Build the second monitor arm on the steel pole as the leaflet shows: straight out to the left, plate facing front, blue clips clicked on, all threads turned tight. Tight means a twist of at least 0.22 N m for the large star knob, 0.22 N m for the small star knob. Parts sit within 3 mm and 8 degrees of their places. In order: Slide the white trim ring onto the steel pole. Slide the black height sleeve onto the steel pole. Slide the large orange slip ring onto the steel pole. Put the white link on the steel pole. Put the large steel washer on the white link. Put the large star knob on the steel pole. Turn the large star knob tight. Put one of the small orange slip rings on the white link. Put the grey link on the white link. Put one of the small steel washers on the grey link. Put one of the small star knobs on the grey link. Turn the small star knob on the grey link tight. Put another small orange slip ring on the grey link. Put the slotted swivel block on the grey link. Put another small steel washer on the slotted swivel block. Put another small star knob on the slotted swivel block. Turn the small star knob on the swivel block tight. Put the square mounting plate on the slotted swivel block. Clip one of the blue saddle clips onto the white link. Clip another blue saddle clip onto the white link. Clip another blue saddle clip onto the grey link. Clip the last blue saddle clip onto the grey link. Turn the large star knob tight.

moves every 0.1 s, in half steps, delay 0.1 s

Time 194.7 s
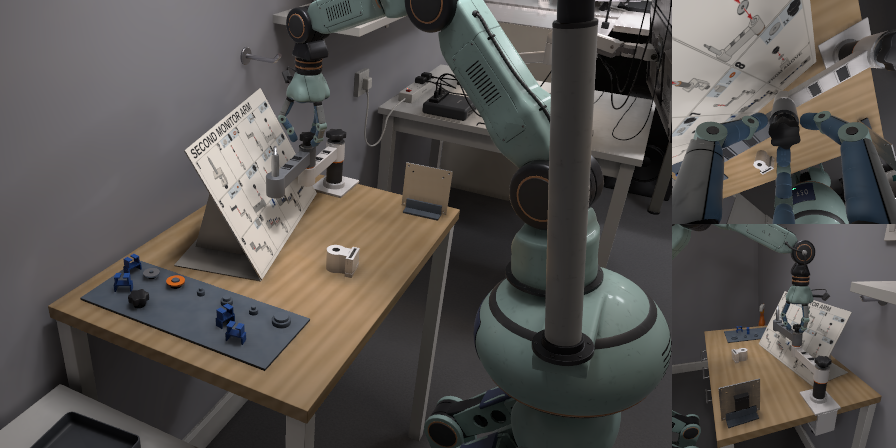C529 R489638603501600502596499529043t500470647i525515646m474514647e547550544

R500500500498394499500
R499500502498394499500
R499500502499396498500
R500500500499396498500
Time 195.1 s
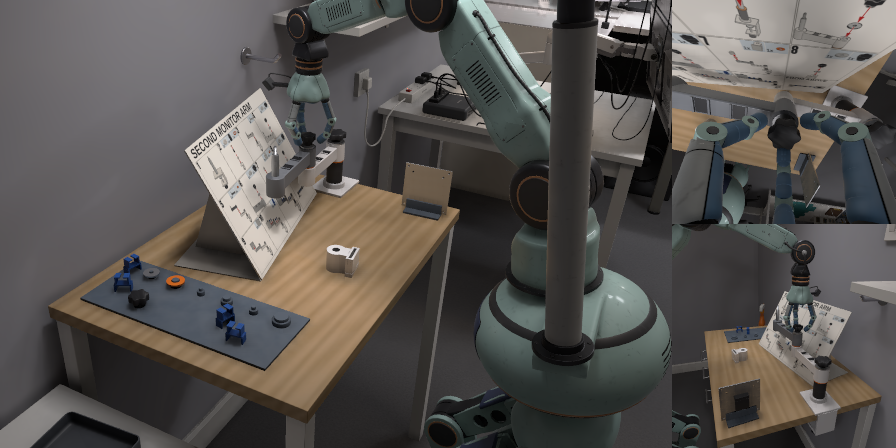C529 R489638603501600502555498583043t500470647i525515646m474514647e547550544

R501500498498394499500
R500500500498396499500
R500500500501394498500
R500500500501394498500
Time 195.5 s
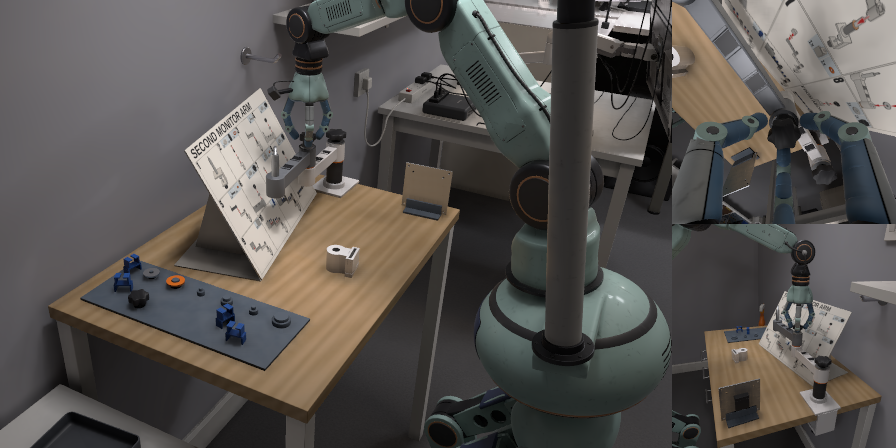C529 R489638603501600502479499598043t500470647i525515646m474514647e547550544

R500500500499396498500
R500498500498396499500
R500500500498396499500
R500500500499396498500
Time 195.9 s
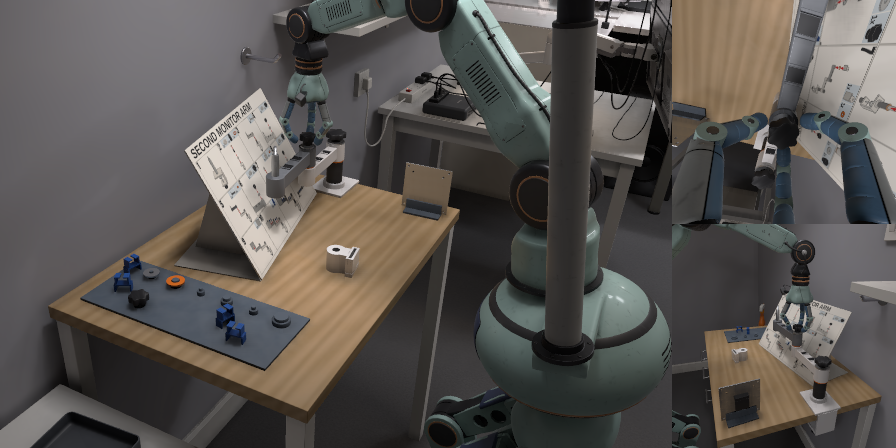C529 R489638603500600502415499553043t500470647i525515646m474514647e547550544

R500500500501396498500
R500500500501394498500
R500500500499396498500
R500500500499394498500
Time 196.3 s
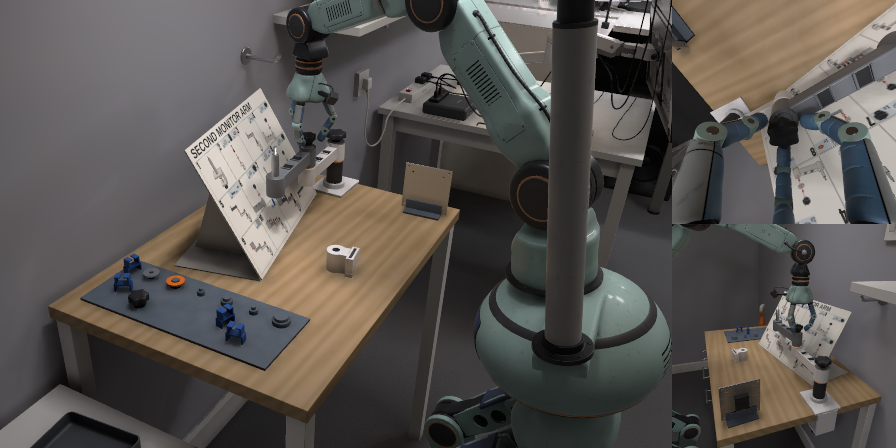C529 R489638603501600502403501477043t500470647i525515646m474514647e548550544

R500500500498394499500
R500500500498394499500
R500500500501396498500
R500500500501396498500
